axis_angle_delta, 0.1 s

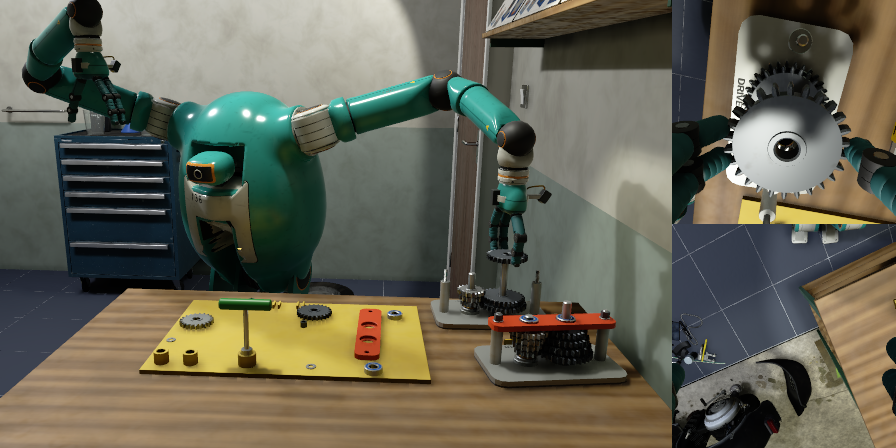R 315 -198 402, 0 0 -100, 0 100 0, 126, tips 0 -75 146, 12 74 147, -12 74 147. L 109 726 148, -1 0 -100, 85 53 -1, 74, tips 0 48 145, 12 -42 146, -12 -42 147. Base. Camera 1348 933 507, -87 -42 -24, -44 90 1

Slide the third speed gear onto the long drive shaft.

right position: 0.0 0.0 0.0
left position: -0.1 -0.1 -0.4; gripper: 5.9; thumb: 0.0 -1.7 -0.1; index: 0.0 1.6 -0.2; middle: 0.0 1.5 -0.1
base: 0.0 0.0 0.0
